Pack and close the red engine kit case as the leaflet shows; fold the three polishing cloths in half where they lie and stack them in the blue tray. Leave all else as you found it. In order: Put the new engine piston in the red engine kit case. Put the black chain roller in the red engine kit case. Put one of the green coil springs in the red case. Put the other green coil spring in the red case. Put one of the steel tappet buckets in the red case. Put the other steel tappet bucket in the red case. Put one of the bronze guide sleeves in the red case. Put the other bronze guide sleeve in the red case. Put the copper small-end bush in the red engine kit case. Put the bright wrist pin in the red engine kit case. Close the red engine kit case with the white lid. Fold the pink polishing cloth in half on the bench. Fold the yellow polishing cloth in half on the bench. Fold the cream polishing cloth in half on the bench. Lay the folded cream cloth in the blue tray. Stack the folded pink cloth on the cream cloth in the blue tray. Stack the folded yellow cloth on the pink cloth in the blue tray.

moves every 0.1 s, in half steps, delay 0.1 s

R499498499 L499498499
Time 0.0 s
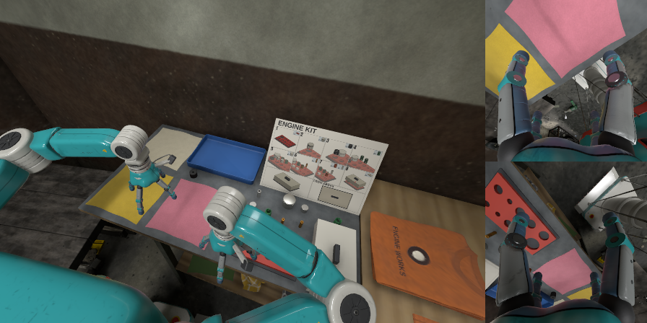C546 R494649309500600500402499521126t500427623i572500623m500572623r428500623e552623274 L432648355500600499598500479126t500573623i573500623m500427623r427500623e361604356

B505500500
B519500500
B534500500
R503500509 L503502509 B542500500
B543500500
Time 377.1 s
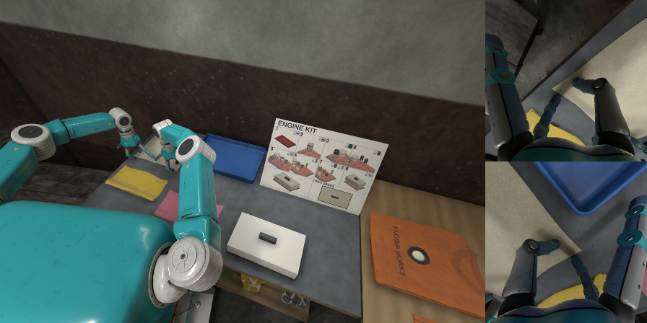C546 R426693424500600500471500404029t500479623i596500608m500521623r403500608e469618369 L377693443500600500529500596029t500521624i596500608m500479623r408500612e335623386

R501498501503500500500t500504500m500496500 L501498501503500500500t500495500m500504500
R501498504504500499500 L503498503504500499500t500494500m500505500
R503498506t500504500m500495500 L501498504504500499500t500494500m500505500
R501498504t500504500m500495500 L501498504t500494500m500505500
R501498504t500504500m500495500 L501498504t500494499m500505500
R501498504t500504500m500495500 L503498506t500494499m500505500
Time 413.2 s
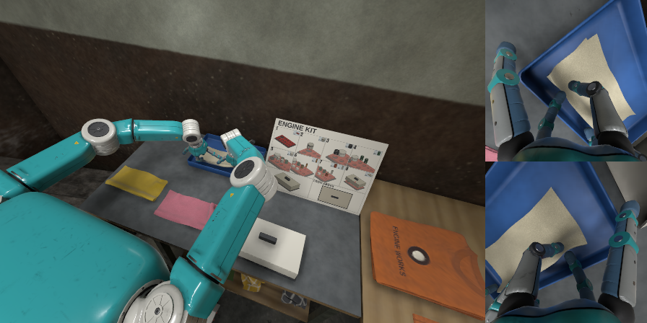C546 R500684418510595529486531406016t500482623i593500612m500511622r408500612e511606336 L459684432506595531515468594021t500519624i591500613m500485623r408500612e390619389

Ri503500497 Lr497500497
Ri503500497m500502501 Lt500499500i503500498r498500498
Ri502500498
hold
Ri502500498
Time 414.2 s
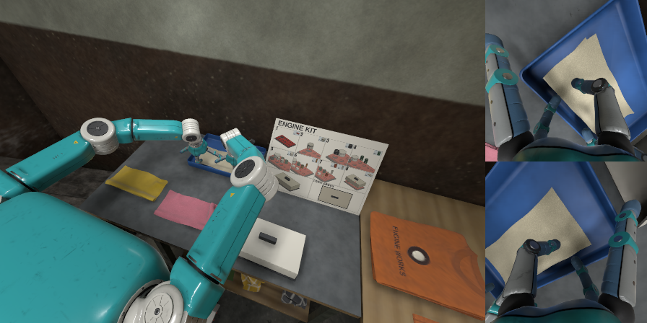C546 R499682417510595529486531406028t500479623i592500613m500521623r404500608e511605335 L459682432506595531516468594027t500520623i597500608m500479623r404500609e389618389

R499474493 L496474493
R497470491 L496470493
R496470493 L497470494
R497472494 L499472493
R497476494 L497476494
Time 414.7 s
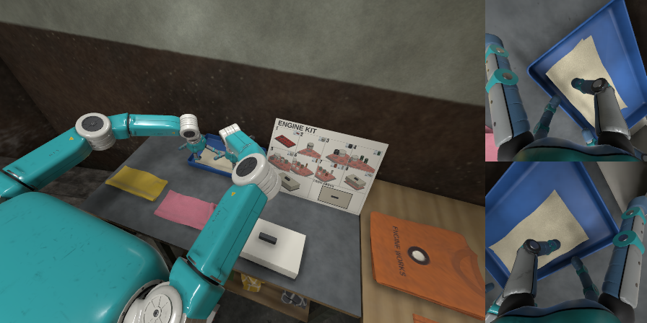C546 R499675416510595529486531406028t500479623i596500609m500521623r404500608e512601333 L458675430506595531516468594027t500520623i597500608m500479623r404500609e387613390

R497480494 L497480494
hold
hold
hold
hold
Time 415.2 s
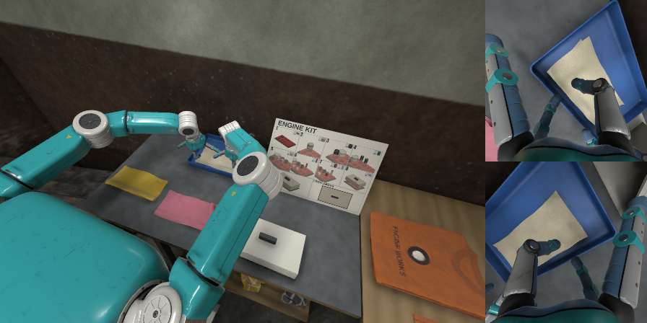C546 R499673415510595529486531406028t500479623i596500609m500521623r404500608e512599333 L458673430506595531516468594027t500520623i597500608m500479623r404500609e387612390

hold
R499496496 L499496496
R497496491 L497496491499500501500
R495496486499500501500 L495496486
R490496479 L490498479497500500500
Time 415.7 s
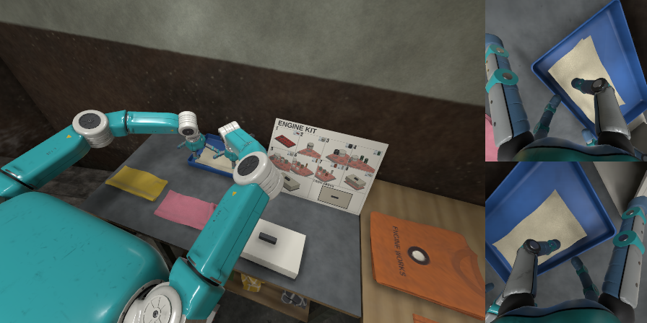C546 R498673414510595529486530406028t500479623i596500609m500521623r404500608e513599332 L457673428505595530516469594027t500520623i597500608m500479623r404500609e386611390

R485496470496502501500 L485498470496500501500
R481498460494502500500 L481498460494500500500
R477498450493500501500 L478498449493502499500
R474498442494500503500 L472498440492502500500
R470498435493502504500 L471498433490502501500
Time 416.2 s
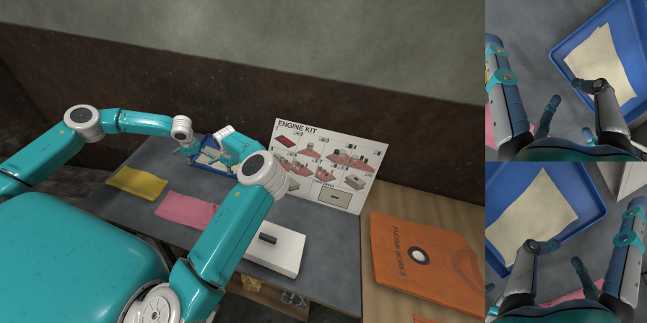C546 R493673403509597524485525405028t500479623i596500609m500521623r404500608e516593328 L452673417506597525517474595027t500520623i597500608m500479623r404500609e379608394

R468498430491502503500e507470479 L468498430490502501500e470480510
R467498429491502503500e504468479 L467498429490502501500
R464498426490502504500 L467498426490502501500
R464500426490502504500 L468500425490502501500
R465502427491502503500 L468502425489500500500
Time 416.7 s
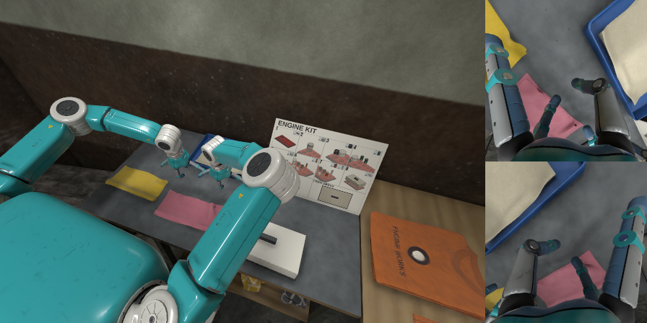C546 R484674383506598516482517403028t500479623i596500609m500521623r404500608e518586322 L443674397505598516519483597027t500520623i597500608m500479623r404500609e371603396

R465504427491502503500 L467506426490500501500
R467506426491500503500 L467510426491500503500
R468510427490500504500 L470512426491500503500
R468514427490500504500 L470512426491500503500
R467514429491500503500e494490497 L470514426491500503500
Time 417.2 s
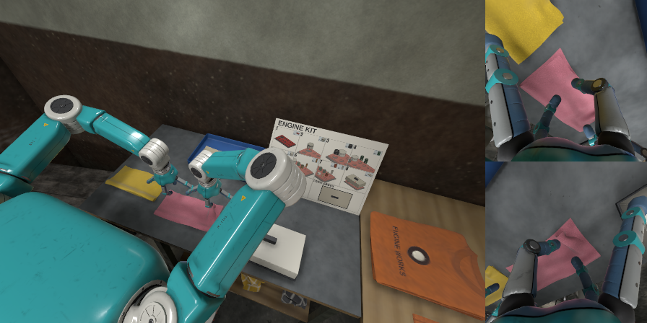C546 R475677364503600508481509402028t500479623i596500609m500521623r404500608e519583319 L435677377504600508519491598027t500520623i597500608m500479623r404500609e368603397

R470516432493500501500e492488500 L470514429491500503500
R471518439493500501500 L474518436493500504500
R477524447493500504500 L479522447494500503500
R485530464 L486530463496500501500
R492534480 L492534480e513516499
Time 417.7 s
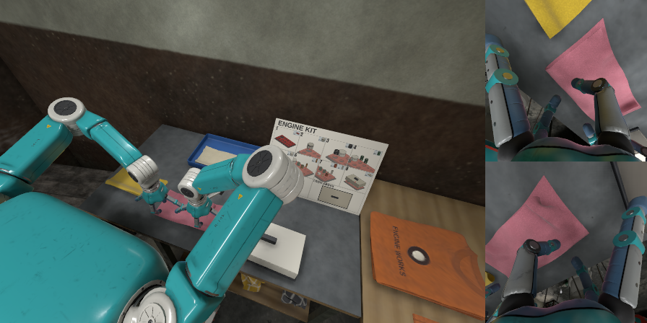C546 R469683349501600503481503402028t500479623i596500609m500521623r404500608e518583320 L428683362501600503519497598027t500520623i597500608m500479623r404500609e370606397

R494530491 L494530491
R499520496 L499520496
R500512497 L499512496
R499506499 L500504497
hold
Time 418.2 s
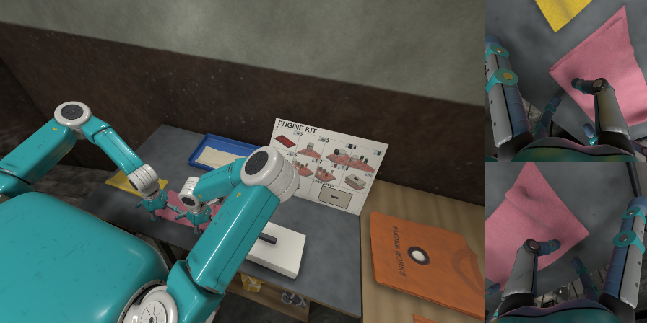C546 R468689347500600503481503402028t500479623i596500609m500521623r404500608e517586323 L428688361501600503519497598027t500520623i597500608m500479623r404500609e371609397

L500498500
hold
hold
R500498500 L499500499
R500500500 L500502500
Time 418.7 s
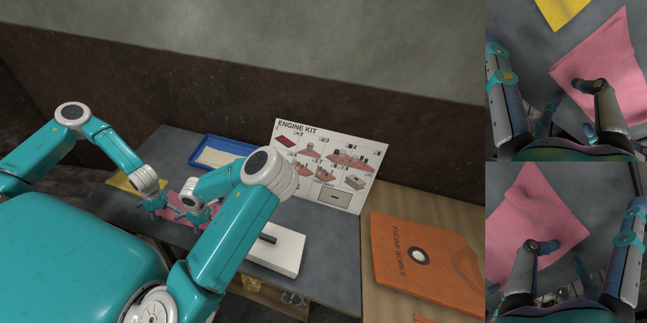C546 R468689348500600503481503402028t500479623i596500609m500521623r404500608e517586323 L428689361501600503519497598027t500520623i597500608m500479623r404500609e371609397

R501504501 L500504500
R501506501 L500504500
R501508501 L501506501
R500508500 L500506503
R500506500 L499506501
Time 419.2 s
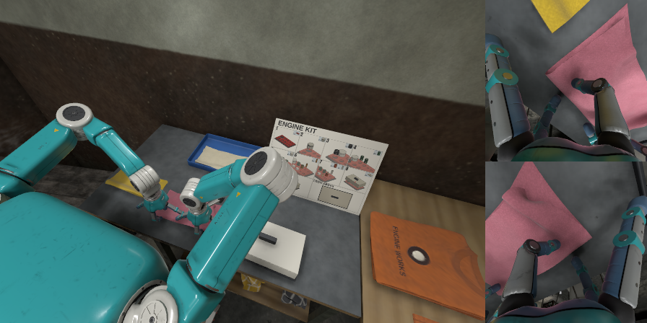C546 R468691348500600502481502402028t500479623i596500609m500521623r404500608e517588324 L428691361501600502519497598027t500520623i597500608m500479623r404500609e372610397

R500504500500500497500 L500504500
R500504500 L500504500
R500502500500500500500 L499502499
R499502499 L499502499
hold
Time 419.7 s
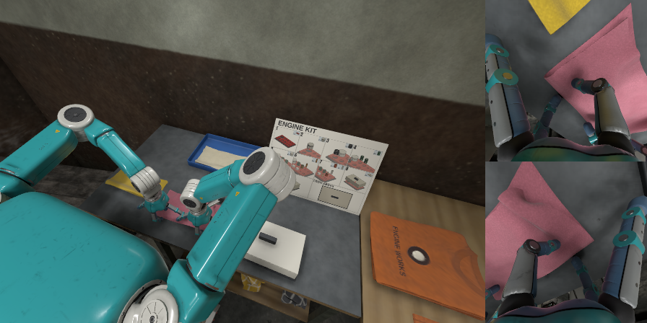C546 R468693348501600502481503402028t500479623i596500609m500521623r404500608e516589325 L428692362501600503519497598027t500520623i597500608m500479623r404500609e372611397

hold
L500500500
R501500499
hold
hold
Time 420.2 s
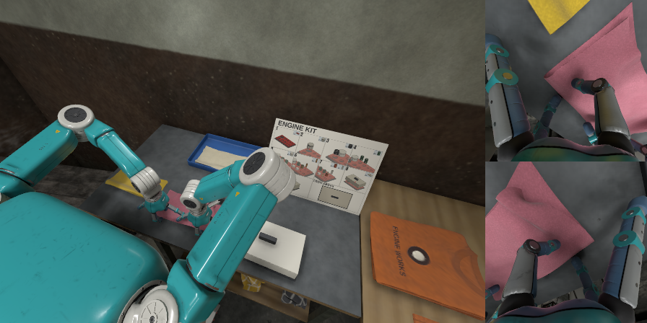C546 R468693348501600502481503402028t500479623i596500609m500521623r404500608e516589326 L428692362501600502519497598027t500520623i597500608m500479623r404500609e372612397

hold
Lt500501500m500501500
R500498500t500504500m500496500 Lt500495500m500505500
R500498503 L500500503
R500498506t500504500m500496500 L501500504
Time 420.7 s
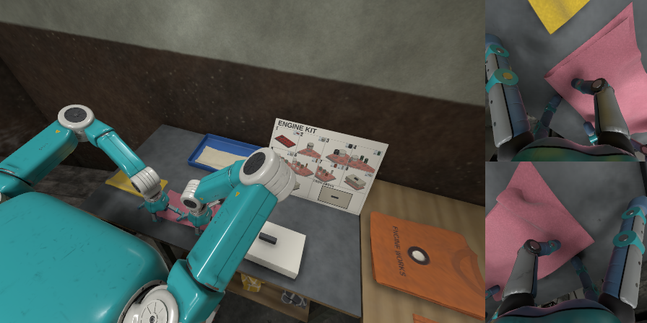C546 R468693349501600503481503402023t500482623i596500609m500519623r404500608e516589326 L428692362501600502519497598022t500517623i597500608m500481623r404500609e372611397

R500498506t500504500m500495500 L501500507t500495500m500505500
R501498504t500504500m500495500 L501500507t500495500m500506500
R500498506t500504500m500495500 L501500507t500495500
R501498507t500505500m500494499 L500500508t500495500m500507499
R501498507t500505500m500494499 L500500508t500495500m500507499
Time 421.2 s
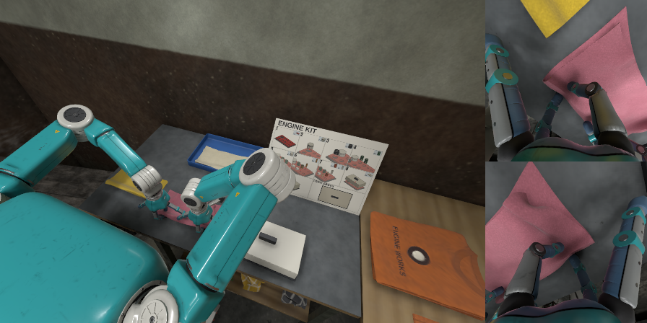C546 R469693350501600502481502402013t500488623i596500609m500514624r404500608e516590326 L429692363501600502519498598012t500510623i597500608m500485624r404500609e371612397

R501498507t500505500m500494499 L500500508t500495500m500507499
R500498506t500505500m500495500 L500500508t500495500m500508499
R501498504t500505500m500494500 L500500506t500495500m500508499
Rt500505500m500498499 Lt500494500m500508499
Rt500505500 Lt500494499m500510498
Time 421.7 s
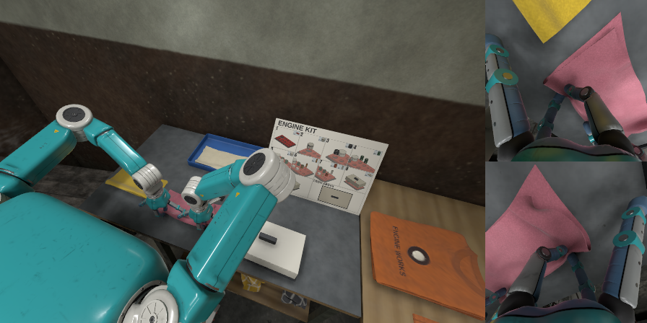C546 R469693351501600502481502402004t500494624i596500609m500511625r404500608e516590326 L429692364501600502519498598003t500504624i597500608m500488626r404500609e370611397

Rt500506499 Lm500512500
Rm500496498 Lt500496499m500512499
Rt500505496i499500500m500489495r501500501 Lt500495497m500514496
Rt500509494i497500502m500482491r503500503 Lt500489494i498500501m500517490r502500502
Rt500511492i494500505m500479488r505500504 Lt500484491i495500504m500525486r505500504
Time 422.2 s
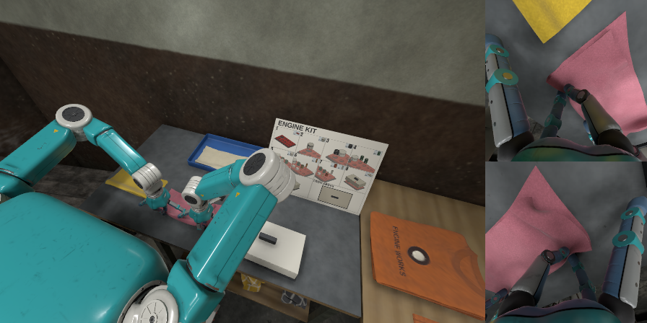C546 R469693352501600502481503402000t500497623i593500611m500511624r405500609e516590326 L429691365501600502519498598000t500504625i596500609m500492628r404500609e370611397

Ri494500504r505500504 L500506503t500482490i495500504m500527484
Ri496500503m500481489r505500504 Li495500504r505500504
Ri497500502r505500504 Li495500504r505500504
Rr506500504 Li495500504r505500504
Rr506500504 Li494500504r506500504
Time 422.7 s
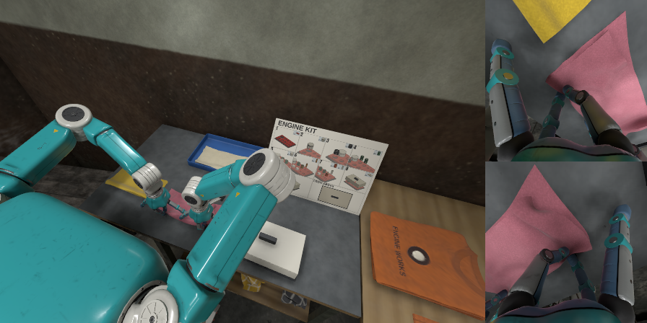C546 R469693352501600502481503402000t500497623i584500618m500510623r412500615e516590326 L429691365501600502519498598000t500502625i589500614m500491629r411500615e370611397

R501500501i501500499r506500504 Li494500504r506500504
Rr506500503 Li494500504r506500504
Rr506500503 Li494500503r506500503
Rr506500503 Li495500503r504500502
Rr505500503
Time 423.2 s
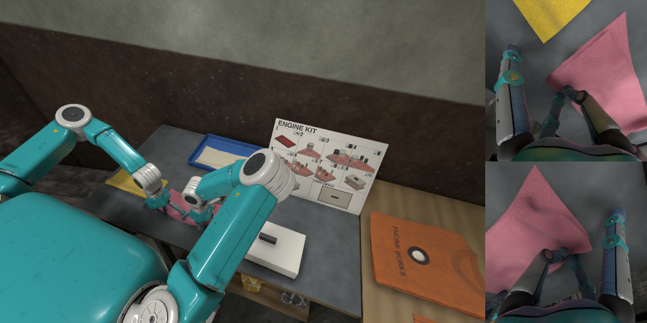C546 R469693352501600502481503402000t500497623i581500620m500510623r420500620e516590326 L429691365501600502519498598000t500502625i580500620m500491629r420500620e370611397

Li496500502r503500501
Li498500501
Lr503500501
Li499500500r502500501
hold
Li498500500
hold
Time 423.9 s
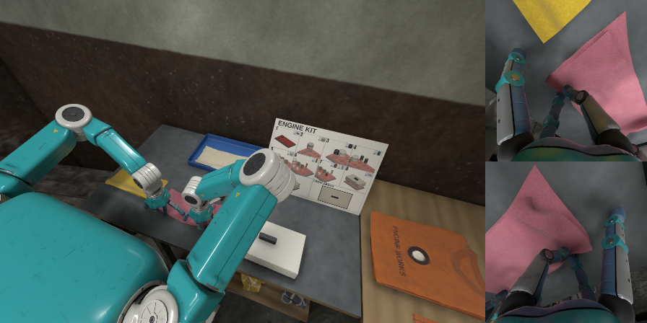C546 R469693352501600502481503402000t500497623i581500620m500510623r424500622e517590326 L429691365501600502519498598000t500502625i576500621m500491629r424500622e370611397

Li499500501
hold
R500496503
R500494503 L501506501
R500490503 L503500503
R499486501 L503496503
R499482501 L503486503
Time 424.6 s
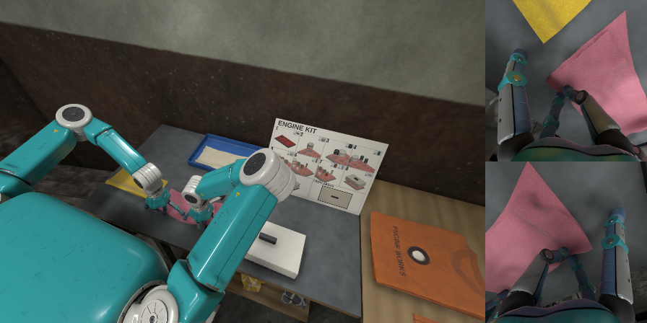C546 R469692352501600502481503402000t500497623i581500620m500510623r424500622e517589325 L429691365501600502519498598000t500502625i575500622m500491629r424500622e370611397

R500478500e496482493 L501478501
R501474501501500499500e497480491 L500474503503500500500
R501472504504500499500 L501472504504500499500
R503472506504500499500 L503470506506500497500
R503472506506500497500 L501470507506500497500
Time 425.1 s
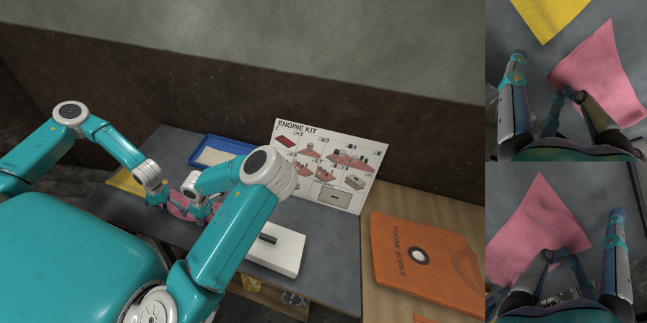C546 R469686354502600504481505402000t500497623i581500620m500510623r424500622e517585323 L430686366502600504519495598000t500502625i575500622m500491629r424500622e369607397

R501472507506500497500 L501472507506500497500
R500474506506500497500 L501476504504500499500
R501478504504500499500 L503480503504500499500
R501484501503500500500 L503484503
R501488501503500500500 L500488503503500500500
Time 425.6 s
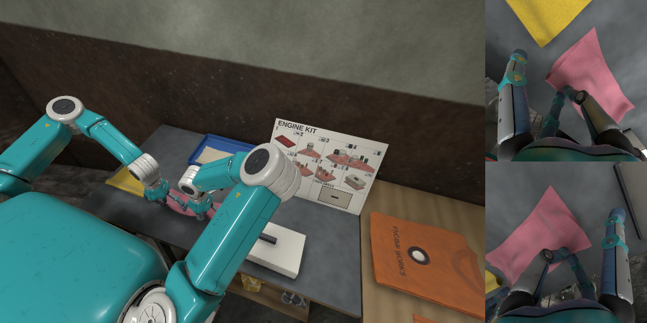C546 R470680356503600509481509402000t500497623i581500620m500510623r424500622e517581320 L430680368504600509519491598000t500502625i575500622m500491629r424500622e369603396

R500492500 L499490501
R500494500
hold
hold
R499498499
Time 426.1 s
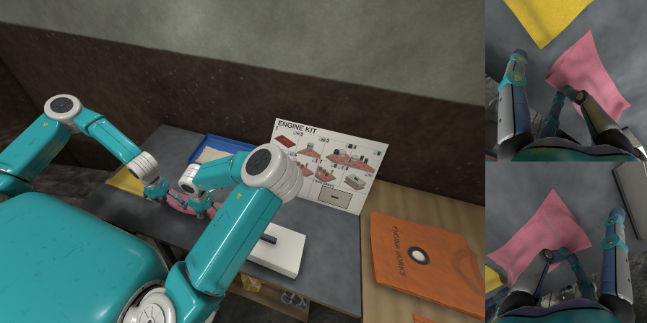C546 R470679356504599510481510402000t500497623i581500620m500510623r424500622e517581319 L430679369503599510519490598000t500502625i575500622m500491629r424500622e369602396

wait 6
R497496497
hold
hold
hold
R501498499
L500496500
R500494500501500499500 L500494500501500499500
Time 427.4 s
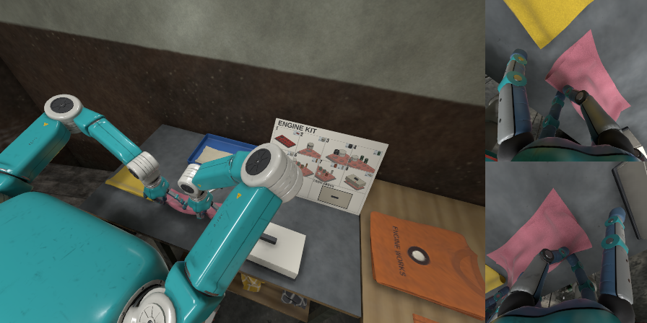C546 R470679356504599510481510402000t500497623i581500620m500510623r424500622e517580319 L430679369503599510519490598000t500502625i575500622m500491629r424500622e369602396

R500488503 L501488501
R501482504503500500500 L503482506504502499500
R503476509504500499500 L504476510
R506468511506500497500 L506468511506500497500
R507460516506500497500 L507460516507500496500
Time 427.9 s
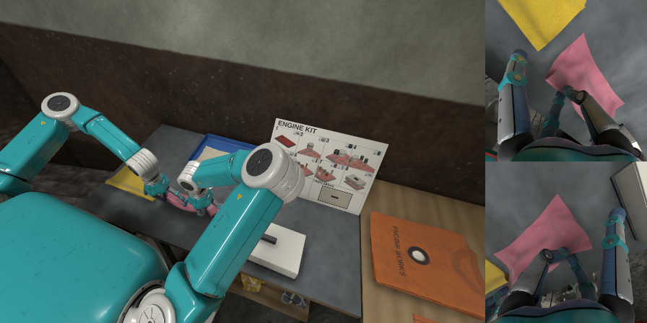C546 R471674358505599513481513403000t500497623i581500620m500510623r424500622e517578317 L432674371505599513519486597000t500502625i575500622m500491629r424500622e367599396

R508454520509500497500 L508454520509500497500
R510452524510500496500e497476480 L511450526509500497500
R514450531510502496500e496478482 L514450534510500496500
R518450538510502496500e499484484 L517452540511500494500
R521454544510500496500 L519456545511500494500
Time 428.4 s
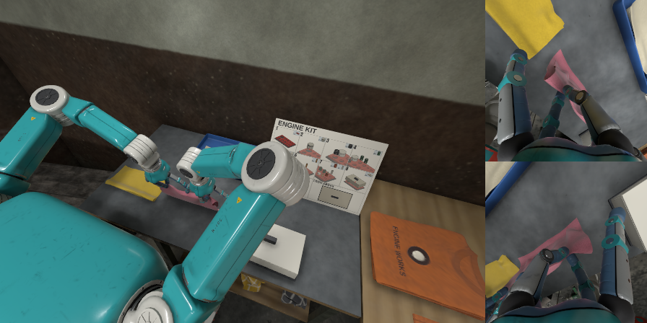C546 R475662366508597521481522404000t500497623i581500620m500510623r424500622e517573312 L435662380509597521518477596000t500502625i575500622m500491629r424500622e365593394

R522460548511500494500 L521458550510500493500
R522462551513500496500 L522460551510500493500e494484494
R522462551513500496500 L523462553510502493500
R523462550511500494500 L523464553511502494500
R523466553511500494500 L522466554513500493500
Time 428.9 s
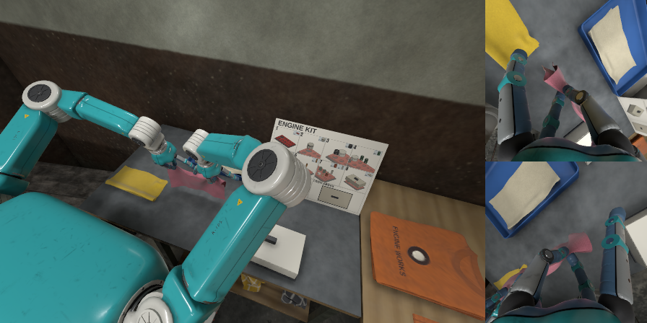C546 R481652381513594531482533407000t500497623i581500620m500510623r424500622e517572312 L442652394515594530518468593000t500502625i575500622m500491629r424500622e364589393

R523474555511502497500 L523474555511500492500
R526482555511502497500e493506515 L526482555510500493500
R526490558511500494500e490508518 L526490558510500493500
R528494560511500494500e491514523 L525494560510498493500
R528496560510500496500e493520524 L526496561510498493500
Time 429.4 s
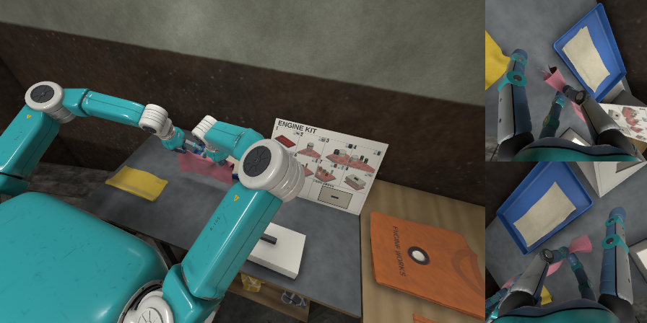C546 R488648397516590540483543411000t500497623i581500620m500510623r424500622e515575316 L449648410520590539515458590000t500502625i575500622m500491629r424500622e366591393

R528496560510500496500e493520524 L528496560510500493500
R529498558511500494500e491522525 L528498560510500493500
R528496560511500494500e491522525 L526496561510500493500
R528498560510500496500e490526527 L526496558510500493500
R526498561511500497500e488528528 L525498560509498492500
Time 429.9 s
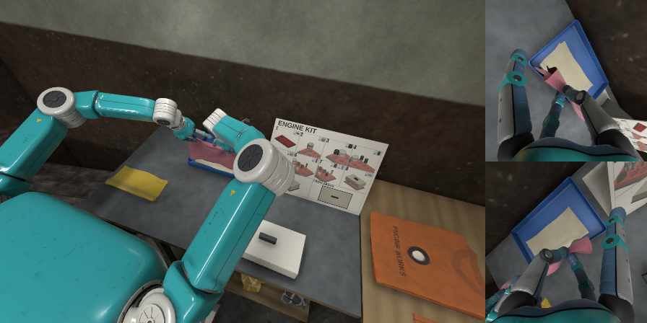C546 R496648414520585548485551415000t500497623i581500620m500510623r424500622e513581323 L457648428526585546512450586000t500502625i575500622m500490629r424500622e372596393

R525504560510500496500e485532531 L525504560507498493500
R525506557510500496500e485534531 L523506558509500494500
R522506554509500497500e486536528 L522508554509500494500
R519506548509500497500e481532529 L519508548507500496500
R517506540506500497500e484530524 L515504541506500497500
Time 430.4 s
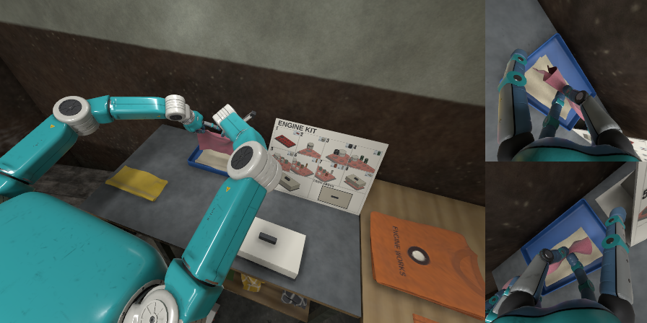C546 R503650430522581555486558420000t500497623i581500620m500510623r424500622e508590331 L463650443529581552508444583000t500502625i575500622m500490629r424500622e379603392

R514504531504500499500 L512504533506500497500
R511504526504500499500 L511502526
R508502520 L507500518503500497500
R504498513503500497500 L504498513
R500498506 L503498506
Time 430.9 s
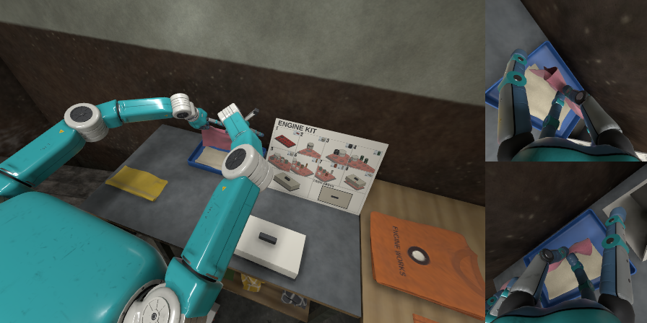C546 R505652437523579557487560421000t500497623i581500620m500510623r424500622e506596335 L466652450531578554507442581000t500502625i575500622m500490629r424500622e384607391

R501498501
hold
hold
hold
hold
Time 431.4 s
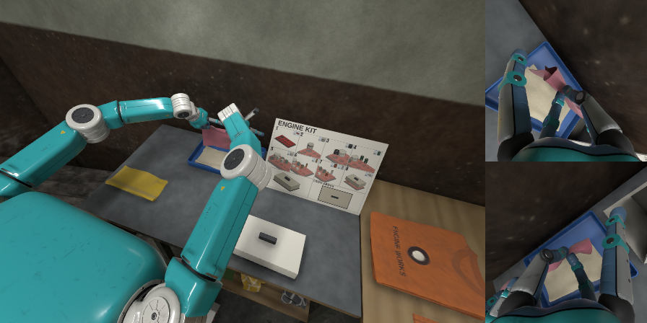C546 R506652437523579557488561422000t500497623i581500620m500510623r424500622e505596336 L466652451531578554507442581000t500502625i575500622m500490629r424500622e384607390

hold
hold
hold
hold
R500498500 L500498500
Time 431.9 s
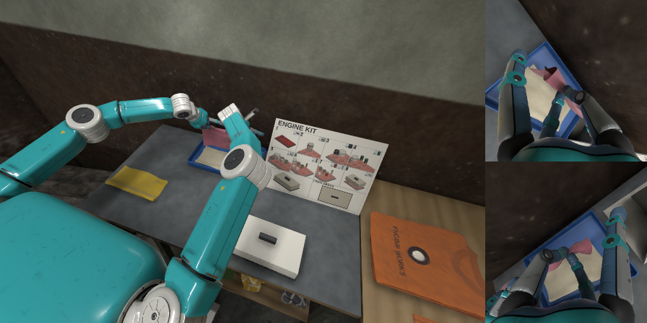C546 R506652437523579557488561422000t500497623i582500620m500510623r424500622e505596336 L466652451531578554507442581000t500502625i575500622m500490629r424500622e384607390

R501498501 L500500503
R503502506 L503502506501498499500
R504504510503500500500 L504504510
R504508516504500499500 L507506516503500497500
R507508518504500499500 L507508518503500497500
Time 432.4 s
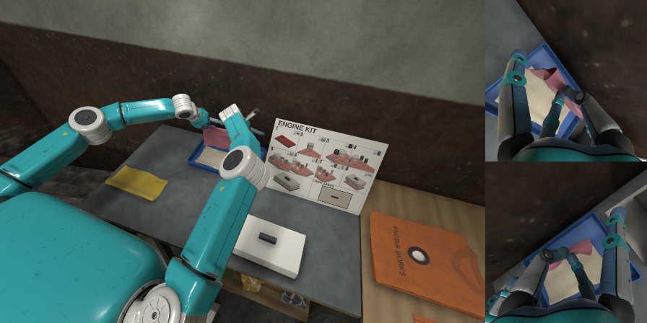C546 R507653440524578558488562422000t500497623i582500620m500510623r424500622e504599337 L467653453531577555506441580000t500502625i575500622m500490629r424500622e387609389

R505514517 L505514517503500497500
R504518513503500500500 L504518510503500497500
R503522506501500499500 L501522504
R499524499 L499526499
R497524491497500500500 L497526491497500503500
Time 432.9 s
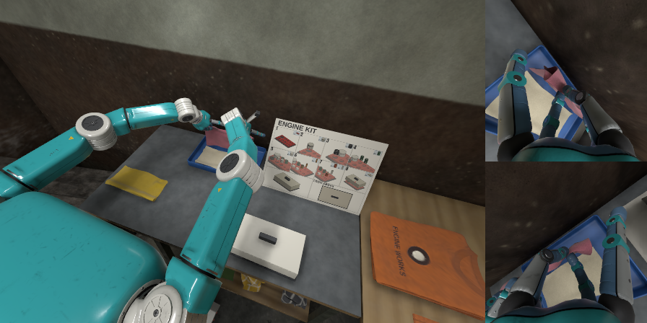C546 R508659443524577559488563423000t500497623i582500619m500510623r424500622e502605340 L468660456533576556505439579000t500502625i575500622m500490629r424500622e389614389

R496524484496500501500 L495522486496500504500
R495522480494500503500 L495520480496502504500
R492520480493500504500 L492520480493502504500
R492522483493500504500 L492522483493500504500
R495524486491500503500 L495524486494500506500
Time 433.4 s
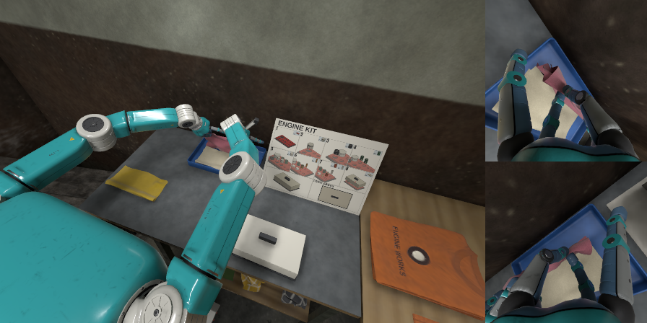C546 R506667439522581555487558420000t500497623i582500619m500510623r424500622e504606339 L466666452530580552507444583000t500502625i575500622m500490629r424500622e387616390

R496526487491500503500 L496526487493500507500
R494524489491500503500 L496526487493502507500
R495522486491500503500 L495522486493502507500
R492520483490500504500 L492518483493500507500
R490518479490500504500 L493518479491500508500
